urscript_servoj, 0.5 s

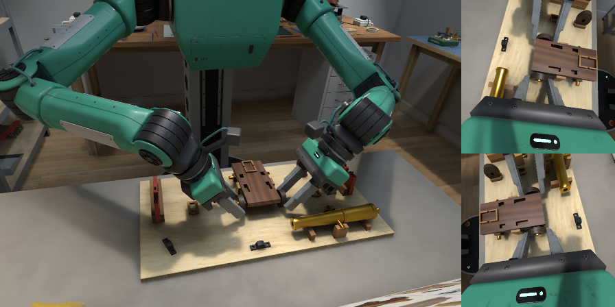R joints 63 42 -67 92 -84 67 -46, 636 -134 35, 4 60 -80, 100 -6 0, 37. L joints 57 19 -56 82 -99 77 -45, 643 -22 34, -4 -61 -79, -100 6 0, 37. Torso joints 522. Base. Camera 1054 -293 462, -78 27 -57, 30 95 5
servoj([1.0944, 0.7353, -1.1765, 1.5974, -1.4691, 1.1635, -0.8098]) # right
rq_move(169) # right
servoj([0.9869, 0.3349, -0.9688, 1.4369, -1.7324, 1.3438, -0.7808]) # left
rq_move(170) # left
set_torso([0.522])
set_base([0.000, 0.000, 0.0000])

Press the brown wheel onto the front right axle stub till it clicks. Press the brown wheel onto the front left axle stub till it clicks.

servoj([1.0934, 0.7416, -1.1754, 1.6004, -1.4673, 1.1660, -0.8118]) # right
rq_move(147) # right
servoj([0.9853, 0.3401, -0.9661, 1.4383, -1.7275, 1.3450, -0.7857]) # left
rq_move(136) # left
set_base([0.000, 0.000, -0.0004])
